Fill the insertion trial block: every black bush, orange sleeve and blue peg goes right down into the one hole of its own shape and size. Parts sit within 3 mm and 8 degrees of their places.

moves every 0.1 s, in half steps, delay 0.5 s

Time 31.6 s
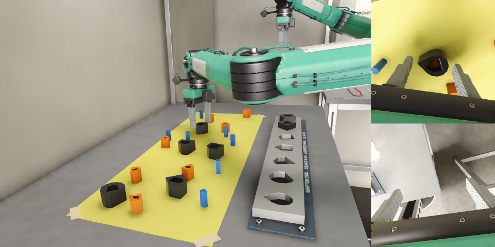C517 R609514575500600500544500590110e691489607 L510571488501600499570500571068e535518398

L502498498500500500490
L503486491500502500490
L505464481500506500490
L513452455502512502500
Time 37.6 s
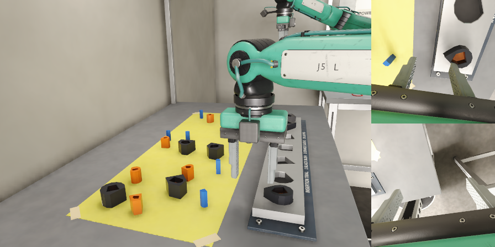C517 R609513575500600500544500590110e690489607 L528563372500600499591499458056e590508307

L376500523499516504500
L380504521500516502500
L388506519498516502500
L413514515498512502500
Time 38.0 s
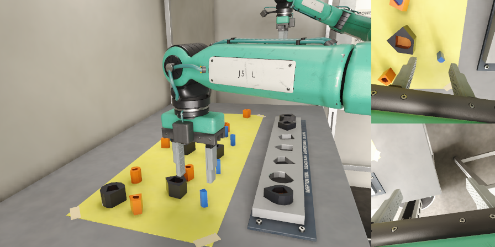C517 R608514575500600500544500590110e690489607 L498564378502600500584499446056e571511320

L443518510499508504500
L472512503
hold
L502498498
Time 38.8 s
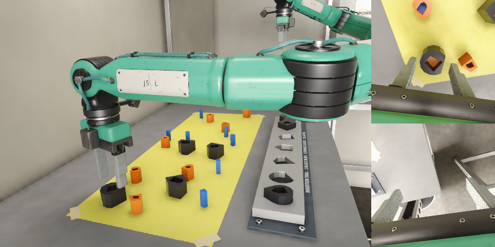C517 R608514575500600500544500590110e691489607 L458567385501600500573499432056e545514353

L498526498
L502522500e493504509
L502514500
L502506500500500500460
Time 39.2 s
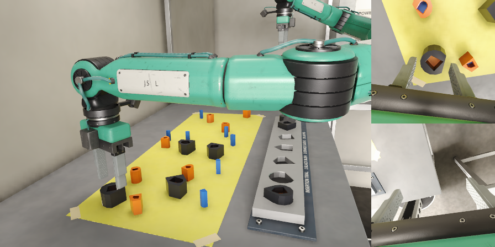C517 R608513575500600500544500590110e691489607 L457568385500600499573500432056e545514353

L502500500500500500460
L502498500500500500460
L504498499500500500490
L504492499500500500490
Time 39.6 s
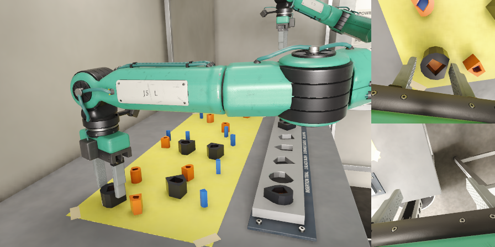C517 R608513575500600500544500590110e691489607 L456573385500600499573499432056e545516354

L508468501500498500490
L518440501500494500500
L549428504500486500500
L580434505500478500500
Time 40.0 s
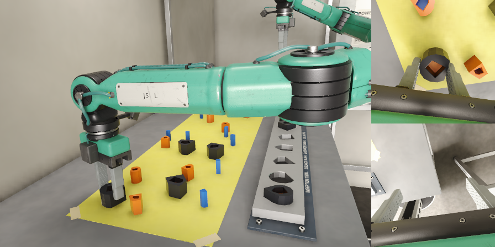C517 R608513575500600500544500590110e691489607 L456574385500600499573499432043e545516354

L604456504502472500500
L617476506502468500500e555492419
L621494508502468498500e557494427
L623502509502466498500e556498436
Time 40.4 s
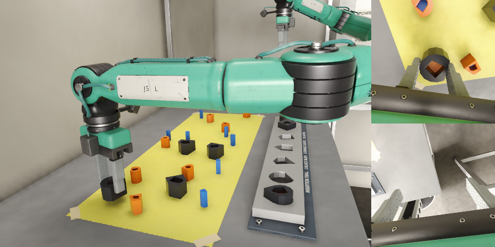C517 R608513575500600500544500590110e691489607 L457570385500600499574499433043e546514352

L623506509500466498500e555500442
L625506507500466498500e556498448
L623506507502466498500
L625508509502464498500
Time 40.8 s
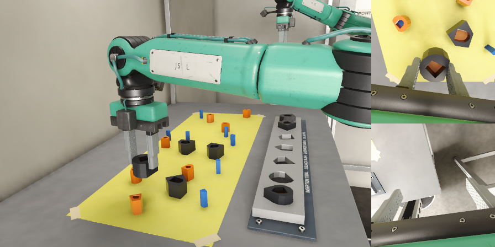C517 R609513575500600500544500590110e691489607 L477559386499600499586501449043e556512335

L625508509502466498500
L621508508502466498500
L619510508500466498500
L609514508500470498500
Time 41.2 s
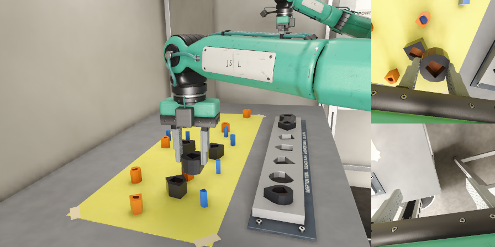C517 R608514575500600500544500590110e690489607 L500559387499600499595501468043e569511321

L582520506502478498500
L555522503502486498500
L529514501500492498500
hold
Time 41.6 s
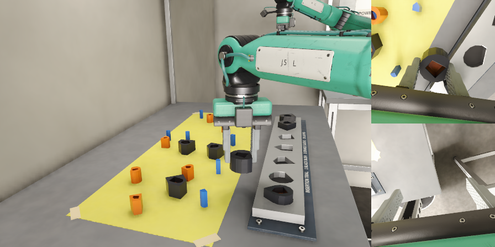C517 R608513575500600500544500590110e690489607 L528561389499600499600501496043e582510312

hold
hold
L502506498502500500500
L503512495
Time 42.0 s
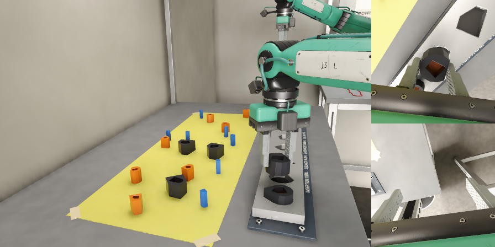C517 R609513575500600500544500590110e690489607 L545565390499600499599501512043e589509307

L501516496
L502516498
L502518500
L502522500
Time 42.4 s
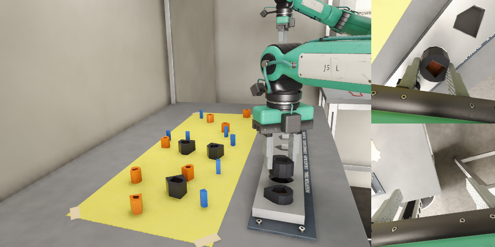C517 R608513575500600500544500590110e690489607 L547566390500600499599500514043e590509307

hold
L502502500
hold
hold
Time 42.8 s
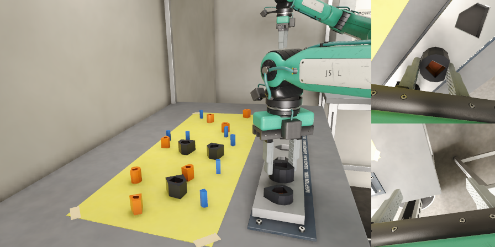C517 R609513575500600500544500590110e690489607 L547569389500600500599500514043e590509307

L502504500502500500510
hold
hold
hold
L500482500
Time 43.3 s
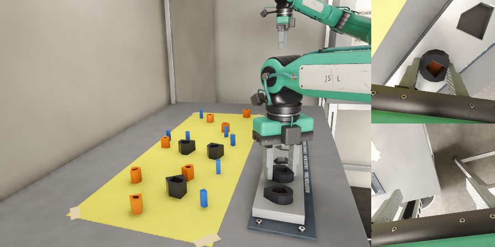C517 R609513575500600500544500590110e690489607 L547572389500600500599500514043e590509307

L498458500
L476448500
L439462500500496500500
L403480501498494500503
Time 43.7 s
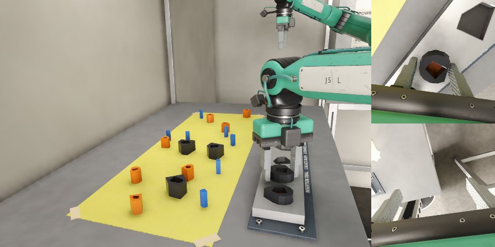C517 R608513575500600500544500590110e690489607 L547572389501600500599499514053e590509307

L382494500498494500500
L374500499500494502500e433508544
L372500500500492502500e431506548
L374500499498492502500e430504555
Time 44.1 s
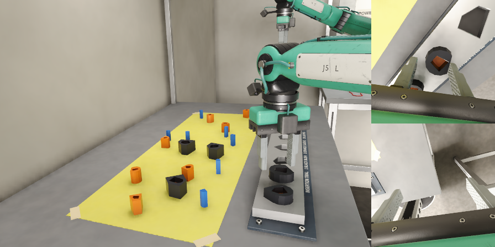C517 R609513575500600500544500590110e690489607 L543565389500600500599500515053e590509307

L378504499498494502500
L398510499498494502500
L427518498
L457518499
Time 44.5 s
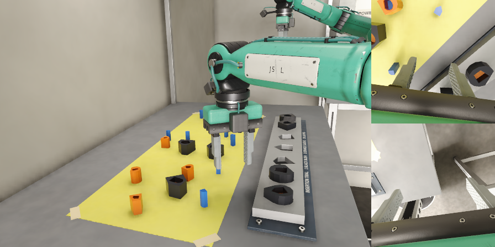C517 R608513575500600500544500590110e690489607 L521564390501600500598499519056e577511315

L484508499500498502500
hold
hold
hold
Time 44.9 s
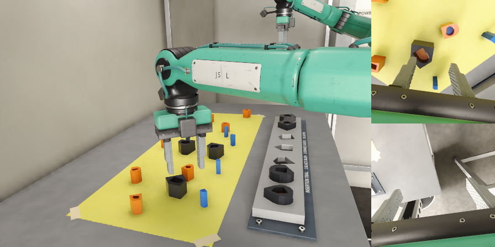C517 R608513575500600500544500590110e690489607 L494566390501600499597499524056e564512326

L502512500
L504524499
L504526499
L502520500
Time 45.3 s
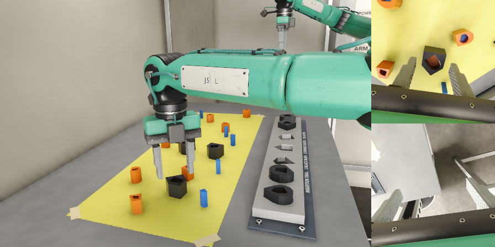C517 R608513575500600500544500590110e691489607 L491568390501600500597499525056e561513329

L502514500
L502508500500500500460
L502502500500500502460
L502498500500500502460
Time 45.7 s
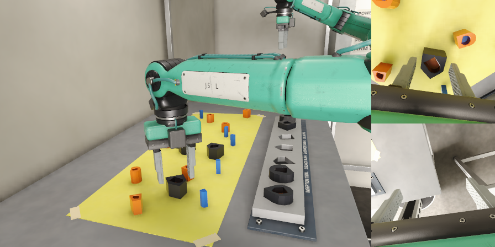C517 R608513575500600500544500590110e691489607 L491571390501600499597500525056e562514329

L502496500500500500490
L502492502500500500490
L505462503500502500490
L513432506500508500500
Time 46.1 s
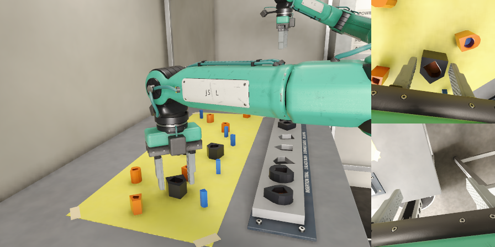C517 R608513575500600500544500590110e690489607 L491574390501600499597500525044e562515329

L540422520500530500500
L569436535500556500500
L592462551500578500500e510486488
L608488561500592498500
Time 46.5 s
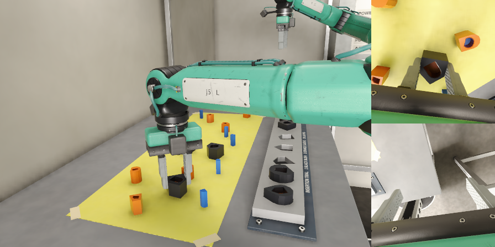C517 R608513575500600500544500590110e690489607 L491573390500600499597500525040e562515329

L617502567500600498500
L619508567500602500500
L619510567500600500500
L619510565500598498500
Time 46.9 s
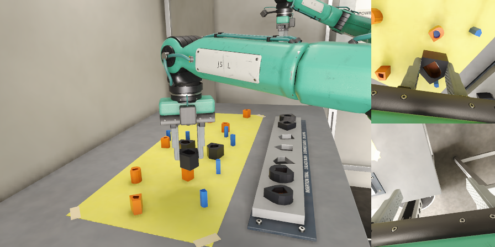C517 R608513575500600500544500590110e690489607 L500559395499600500600501496040e564512327

L619510567500600498500e476498524
L617510565500600498500e469502534
L614510564500598500500e463506543
L610514560500590498500
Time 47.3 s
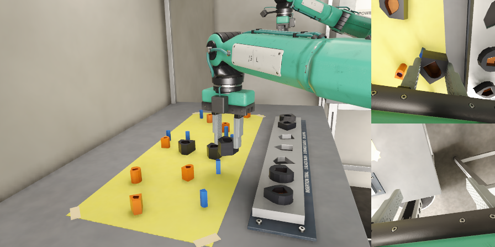C517 R608513575500600500544500590110e690489607 L524560408499600499573500431040e566511325

L583520545500570498500
L554524529502546498500
L529516515502522500500
L513506504500508500500
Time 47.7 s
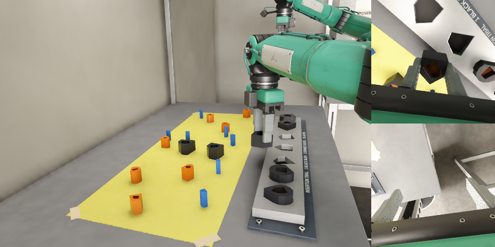C517 R608513575500600500544500590110e690489607 L549562422499600499509499400040e562512329

hold
hold
hold
hold
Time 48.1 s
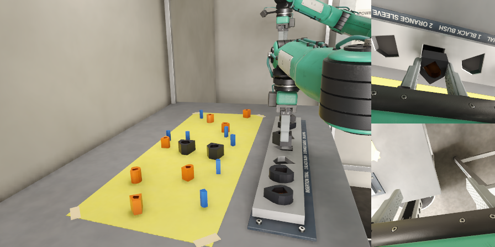C517 R608514575500600500544500590110e690489607 L564566430500600500464500407040e555514337

L500498498
hold
L500500498
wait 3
L502502498
L502506498502500498500
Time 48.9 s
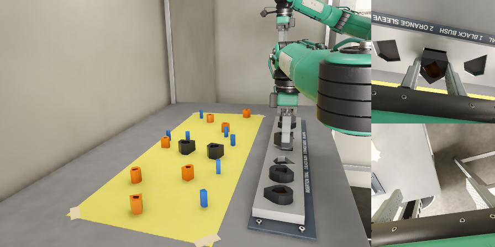C517 R608513575500600500544500590110e690489607 L564566430500600499463499407040e554515338

L502512498
L502516498
L502520500
L502522500
hold
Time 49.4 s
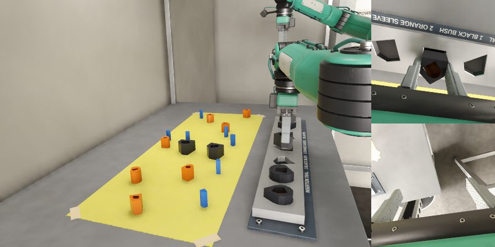C517 R608513575500600500544500590110e690489607 L564567430500600499463499407040e554515338

L502502498
hold
hold
L502502498500500500510
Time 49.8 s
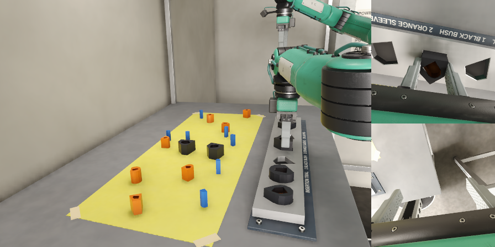C517 R609513575500600500544500590110e690489607 L564570430501600500463500407040e555517337

hold
hold
hold
L496486501500494500500
